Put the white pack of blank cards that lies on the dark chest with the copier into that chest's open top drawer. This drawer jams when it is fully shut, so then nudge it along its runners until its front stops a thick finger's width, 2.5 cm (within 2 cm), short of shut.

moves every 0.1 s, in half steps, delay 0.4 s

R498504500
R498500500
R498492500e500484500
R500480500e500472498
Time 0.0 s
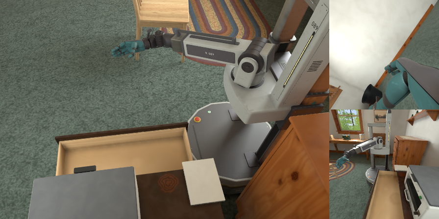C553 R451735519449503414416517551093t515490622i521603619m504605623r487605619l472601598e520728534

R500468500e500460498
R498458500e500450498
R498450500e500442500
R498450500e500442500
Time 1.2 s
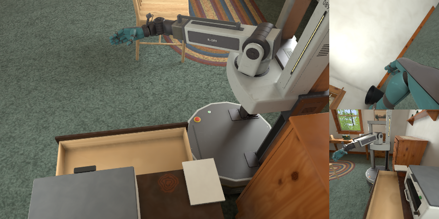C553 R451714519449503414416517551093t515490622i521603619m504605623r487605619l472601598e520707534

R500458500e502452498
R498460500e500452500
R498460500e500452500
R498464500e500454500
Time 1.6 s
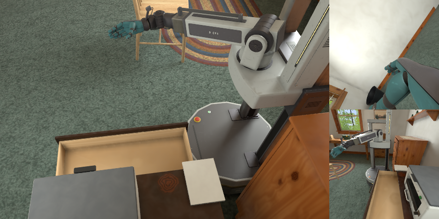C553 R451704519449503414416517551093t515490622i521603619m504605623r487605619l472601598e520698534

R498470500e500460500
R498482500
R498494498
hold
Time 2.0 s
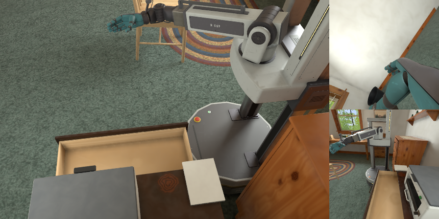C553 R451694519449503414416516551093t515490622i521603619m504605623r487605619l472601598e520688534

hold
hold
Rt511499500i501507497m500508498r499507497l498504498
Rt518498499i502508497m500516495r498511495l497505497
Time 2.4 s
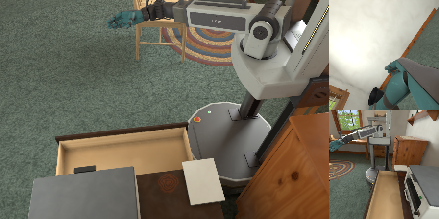C553 R451691519449503414416516551093t515490622i521603619m504605623r487605619l472601598e520683534

Rt518498499m501516495r497511495l496504497
Rt516499498i502506497m501515493r498510494l496504497
Rt515500497i502506497m500515492r499508495l497504497
Rt514500497i501506497m500515491r499507495l498504497
Rt513501497i501506497m500514490r499510493l498504497
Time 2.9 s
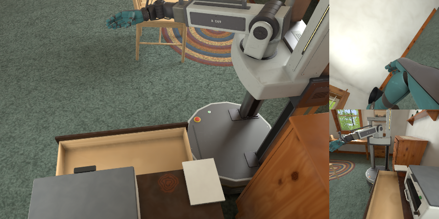C553 R451690519449503414416516551093t524489622i522608617m504612621r487611617l470604597e520683534

Rt511501497i500506496m500513490r499510492l498504496
Rt510501497i500506496m500510492r499509492l498504496
Ri500505496m500507494r499507494l499504496
Rt504501499i501505496m500506494r499508492l499504496
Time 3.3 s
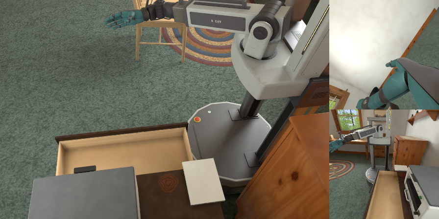C553 R451690519449503414416516551093t544488619i524616614m504632612r484622611l466609593e520683534

Rt504501499i501505496r499508491l499504496
Rt504500499i501505496r500505494l499503496
Rt504497498i501508493r500503496l499503496
R498504500t504496497i501507493l499503496
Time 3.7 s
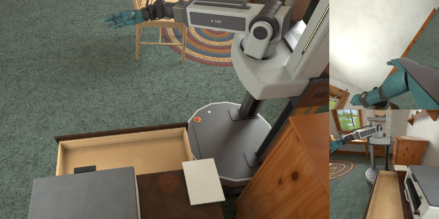C553 R451690519449503414416516551093t556488615i525623609m504646601r483633602l464614589e520683534

R496506499t505496497i501506494l499503496
Rt507497496i501507492
Rt508499496i500506493
Rt511501494
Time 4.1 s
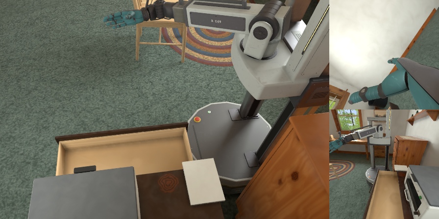C553 R451690519449503414416516551093t561488614i526629604m504650597r483641594l463618584e520683534

Rt512503493
R503508492502496502500t513504492i500501499
R514516478507490505500t512504492
R523524461510484510500t510502493
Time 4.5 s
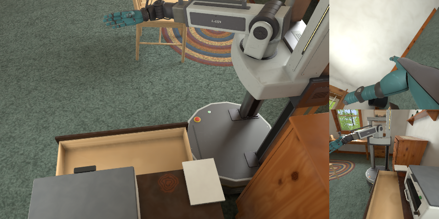C553 R450691519449503414416516551093t569484610i527638595m504650597r483642593l462621580e520683534

R531530449514478515500t509502493
R537536439517474519500t510503491
R539540438519472520500t512506488
R542540436519470520500t511506488
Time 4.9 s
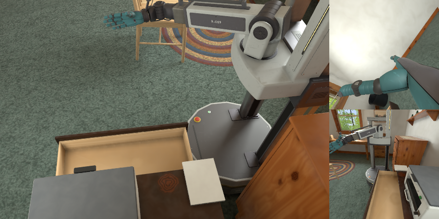C553 R452692517451504413414514549093t584488601i526640592m504650597r483642593l462621580e521685533

R542540434517470519500t509505490
R540540434517472519500t507503492
R540540434519472521500t506502492
R542540434519470521500t507504490
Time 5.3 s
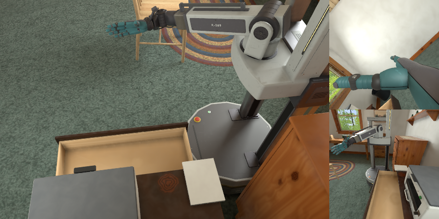C553 R460699504466510406406497534093t597492590i526640592m504650597r483642593l462621580e523692530

R542540434519470520500t508508486
R542540434519472520500t508511485
R542540434517472519500t506511486
R542540434517470519500t504509489
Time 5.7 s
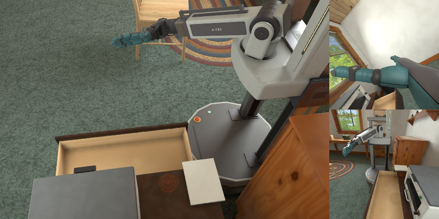C553 R470707490483519403403479513093t607497578i526640592m504650597r483642593l462621580e524698525

R542542434517470521500t503507491
R540542434517470521500t502505493
R540540434517470519500t501503495
R540540434519472520500t501503495
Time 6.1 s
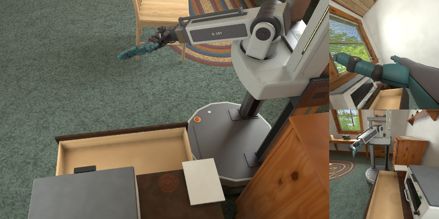C553 R480715476499530405407465490093t617508562i526640592m504650597r483642593l462621580e524703518

R542540436517472521500
R540540436517470521500t501502496
R540542436517470521500t501501496
R540542436517472521500t501501496
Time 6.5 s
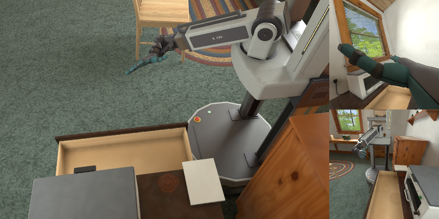C553 R489724462513542410418454466093t620515552i526640592m504650597r483642593l462621580e523707510

R539540438517472521500t501501496
R537540437515470521500t501502496
R537542437515470521500
R539542438515472519500t501502496
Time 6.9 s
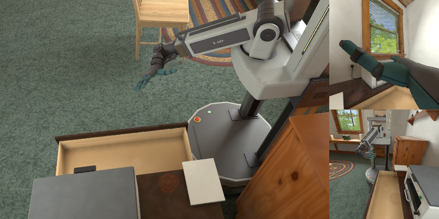C553 R499732448523556420435448445093t621518547i526640592m504650597r483642593l462621580e523710499

R539542438517472521500
R537542437517470521500
R537542437515470521500t500500501
R537542439515472521500
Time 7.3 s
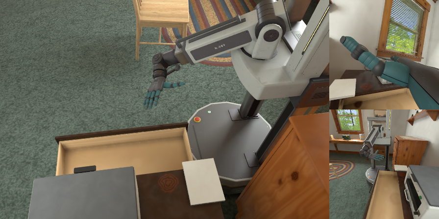C553 R508741435529568433457446427093t622519542i526640592m504650597r483642593l462621580e522711487

R537542439515472521500
R537542439513470520500
R539544438513470520500
R539544438514470523500
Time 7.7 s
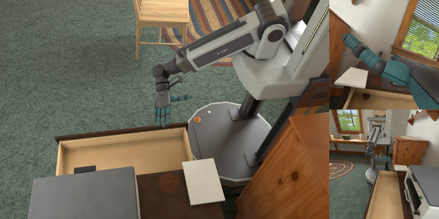C553 R516750422530580448482451415093t622521540i526640592m504650597r483642593l462621580e523713473

R539542440514472523500
R539542440513472520500
R541544440513470520500
R541544442512472522500
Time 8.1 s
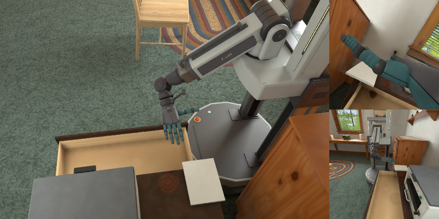C553 R525759410527589463509459409093t622520541i526640592m504650597r483642593l462621580e525714458

R540542444511474520500
R535536451509476518500
R525528464508480514500
R514518476505488509500
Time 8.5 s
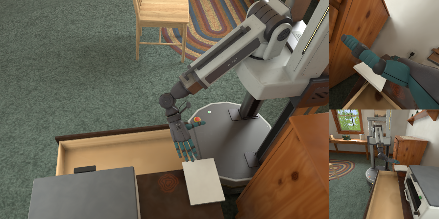C553 R533768397519596478534472410093t622520541i526640592m504650597r483642593l462621580e529715441

hold
hold
R500502502
hold
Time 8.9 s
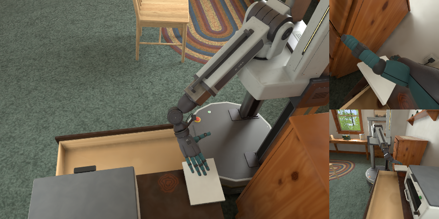C553 R540775387509599488552485416093t622520541i526640592m504650597r483642593l462621580e535717427

hold
hold
hold
hold
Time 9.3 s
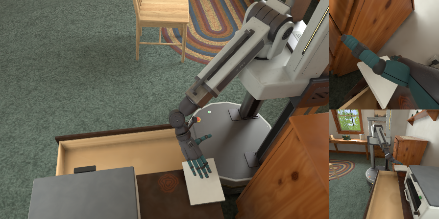C553 R541776386507599488554486417093t622520541i526640592m504650597r483642593l462621580e536718425

R494522499
R492544497
R493554495
R493554495
R494550497
R498544498
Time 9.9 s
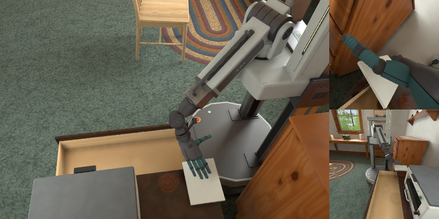C553 R541779386508599488554486417093t622520541i526640592m504650597r483642593l462621580e535719425

R500540500
R494536501
R473528505i500498503m500495507r500498503
R448520509i500494508m499492511r499494508
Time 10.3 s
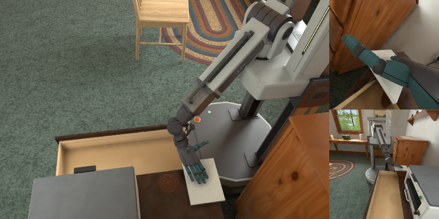C553 R540790385508599488554486417093t622520541i526640592m504650597r483642593l462621580e533729423

R423516511i498491512m497489514r497489513
R410514515m494489514r495490513
R406516516i495491511m491489514r494490512
R408518515i494493509m490488513r493490511
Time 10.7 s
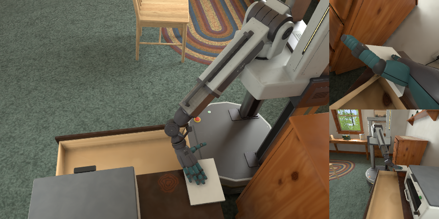C553 R537794385509598485554482418093t622520541i528645586m507656588r484646587l462621580e531735424

R423516511i492493508m491489513r499499500
R444510508i491493509m497492508r504505495
R470494507i495495506m505496504r509505494
R487470504i503502497m511497504r511504494
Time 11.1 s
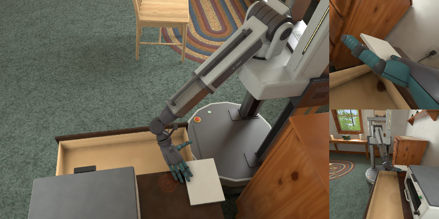C553 R520794388510598484555481419093t622520541i529643588m504655590r479637598l462621580e516736426

R498450502i508504495m512497503r504502497
R500440502i506504495m507502498r497500500
R500444502i502501498m499503496r494498503
R500456502m495503496
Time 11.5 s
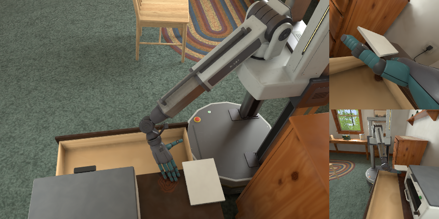C553 R510793389509599486554484418093t622520541i521638596m501647600r484642592l462621580e506736426

R498476500i499499502m495502498
Rm497501499
Ri500499501
Rr500500499
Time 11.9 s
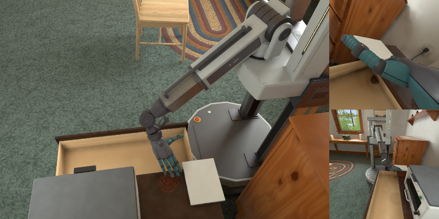C553 R510781389507599488554486417093t622520541i527641591m508648599r483643592l462621580e507725426

R502500500t496492515i498489511m500476519r502488512l504492509
R514490488506504503500t480480543i495464527m500464524r505465527l510481518
R531478473511506506500t456472562r505465525
R550468456517510507500t428476561m500477510
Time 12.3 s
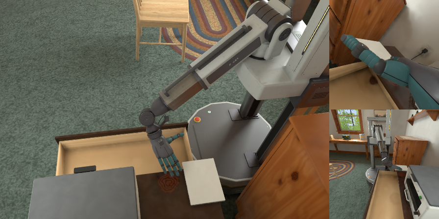C553 R510779389508599488554486417093t622520541i527640592m504650597r483642593l462621580e507722426

R564462446521512510500t412488541i499490504m500486504r501491504
R571464439523514510500
R576470434523514510500t466501505
R579480432522514512500t488502500
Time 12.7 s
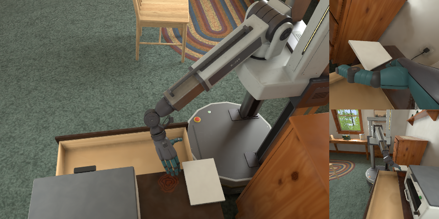C553 R515775385504600494552493415093t595497592i522609617m504616620r487610618l470604597e512718423

R579488430522514512500t495500500l501500501
R581498431521514510500
R579502430521514510500t498500500
R576506434519512509500
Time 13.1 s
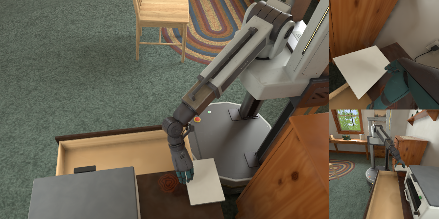C553 R530768372497599512543512410093t519490622i522603619m504605623r488606619l471602598e530707408

R571506439517512507500
R557506453515510507500
R540504466511506504500
R519504483504504501500
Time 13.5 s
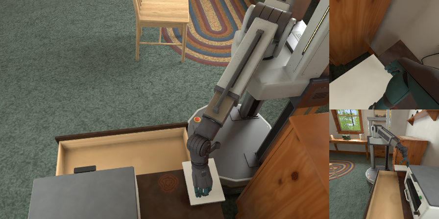C553 R547767358491595529532530410093t515490622i522603619m504605623r488606619l472601598e549702389

R505502495500502500500
hold
hold
R498522502
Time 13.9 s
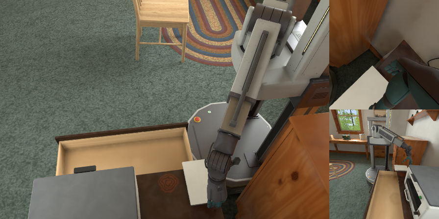C553 R559767349489591539525541412093t515490622i522603619m504605623r488606619l472601598e562702375

R497542506
R496546511
R495536519
R491520529500498500500
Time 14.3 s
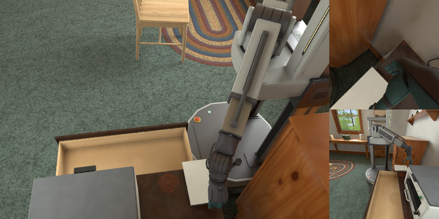C553 R559768349489591539524541412093t515490622i522603619m504605623r488606619l472601598e563702374

R489508541
R488502545500496500500
R486502544
R485502540500496500500m499500500
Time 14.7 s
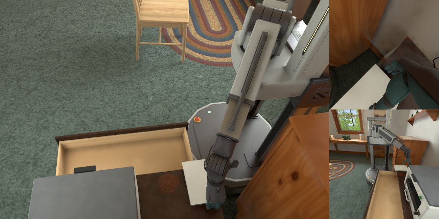C553 R558776351489591539524541412093t515490622i522603619m504605623r488606619l472601598e563709375

R488502532
R493502519i499499500
R497502508
hold
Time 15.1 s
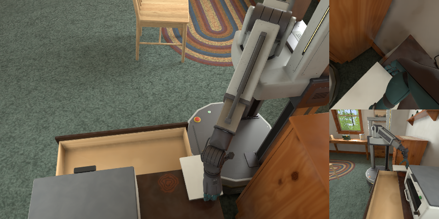C553 R556776360488591539526541413093t515490622i522604619m504605623r488606619l472601598e561709383

R500502502i500499500
Ri500500501
hold
hold
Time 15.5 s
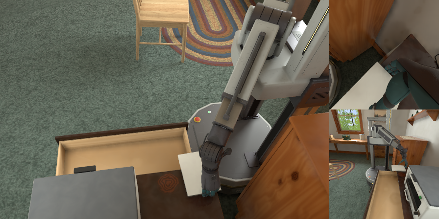C553 R555776364487591539527541413093t515490622i521603618m504606623r488606619l472601598e560709387

R500498490t500502500i500498501m500498500r500498500l500499501
R501490482t500505500i500495502m500494500r500495500l500497502
R499474484500502498500t500508500i500493502m500491500r500492500l500494503
R493460493501506496500t500510500i500491503m500489500r500490500l500493504
R481468505504518490500t500511500i500490502m500489500r500489500l500492504
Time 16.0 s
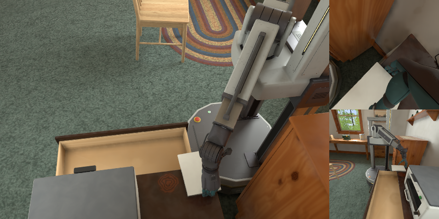C553 R555776364487591539527541413093t515490622i521604619m504606623r488606619l472601598e560709387

R471486517504528487500t500511500i500491502m500489500r500489500l500493503
R464496522505534483500t500511500i500491501m500489500r500489500l501492503
R463498524507534483500t500509500i500492501m500490500r500490500l501492503
R463498524507534483500t500507500i500495500m500495500r500496500l500496501
